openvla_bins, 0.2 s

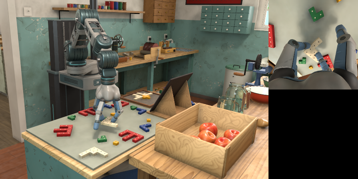R -116 127 1133, -3 96 28, 93 13 -34, 32, tips 0 -26 157, 99 0 155, 0 25 157, -105 0 152. Base. Camera 507, 3 -96 -28

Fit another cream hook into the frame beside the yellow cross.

143 115 154 128 132 129 27 128 128 128 128 128 128 128 128 128 132 128 130 128 128 128
